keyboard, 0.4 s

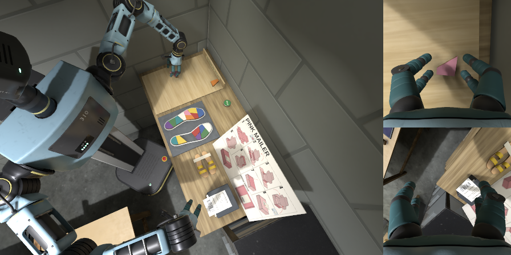R -54 737 -86, 0 100 0, 45 0 89, 112, tips 19 -66 131, 19 66 131, -19 66 131, -19 -66 131. L -168 916 748, -33 94 -10, -31 0 95, 56, tips 19 36 131, 19 -36 131, -19 -37 131, -19 36 131. Base. Camera 975, -5 93 36, 100 5 0

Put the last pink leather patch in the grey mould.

L> f19 x1 thumb 0 -2 0 index 0 3 0 middle 0 3 0 ring 0 -3 0
